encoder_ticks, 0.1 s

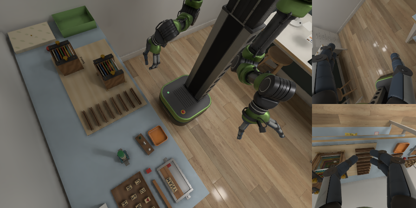R joints -28 3 113 -37 -109 -75, 488 -67 210, 28 19 -94, -12 98 16, 28, tips 0 -23 145, 12 22 147, -12 22 147. L joints 38 0 133 0 -110 91, 336 535 319, -18 68 -71, 67 -45 -59, 126, tips 0 75 145, 12 -74 147, -12 -74 147. Torso joints 751. Base. Camera 828 388 917, -30 -30 -91, -83 55 9
1727,2079,3329,1631,806,1190,28,0,-23,145,12,22,147,-12,22,147,2483,2044,3559,2049,791,3081,126,0,75,145,12,-74,147,-12,-74,147,751,0,0,2048

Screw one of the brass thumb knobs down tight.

1808,2153,3239,1648,821,1204,28,0,-23,145,12,21,146,-12,21,147,2482,2044,3559,2048,791,3081,126,0,75,145,12,-74,147,-12,-74,147,751,0,0,2048
